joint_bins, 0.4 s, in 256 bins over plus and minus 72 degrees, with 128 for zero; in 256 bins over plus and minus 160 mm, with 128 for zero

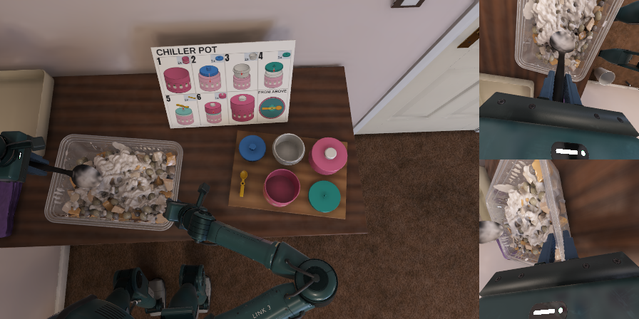R joints 103 70 -123 134 -118 34 89, 396 -163 948, 41 49 -77, -11 -81 -58, 16. L joints 108 34 -90 88 -72 98 -38, 485 141 1125, -2 -6 -100, -100 7 1, 19. Torso joints 412. Base. Camera 263 -361 1904, 26 -1 -97, -6 -100 0

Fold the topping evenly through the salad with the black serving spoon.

128 128 128 128 128 128 128 0 126 116 124 120 125 130 128 21 128 128 128 128
